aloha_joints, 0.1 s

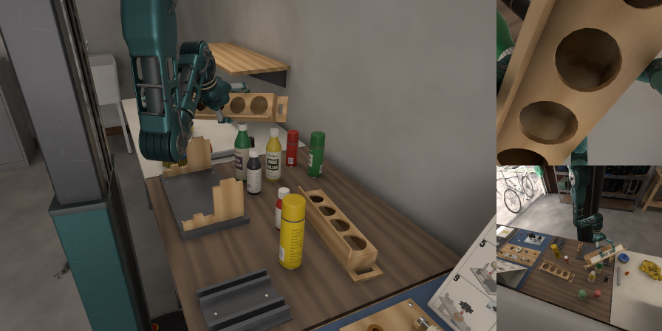R joints -60 -11 143 -8 -111 2, 292 284 291, 58 66 -48, 23 43 87, 100, tips 0 -63 153, 49 28 153, -49 28 153. Torso joints 841. Base. Camera 61 -741 619, 24 85 -47, 96 -28 -1
[-1.040, -0.193, 2.498, -0.148, -1.939, 0.040, 0.68, 0.000, -0.063, 0.153, 0.049, 0.028, 0.153, -0.049, 0.028, 0.153, 0.841, 0.000, 0.000, 0.000]

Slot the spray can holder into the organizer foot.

[-1.179, -0.199, 2.490, -0.253, -1.941, -0.216, 0.58, 0.000, -0.039, 0.152, 0.035, 0.021, 0.151, -0.036, 0.021, 0.152, 0.841, 0.000, 0.000, 0.000]
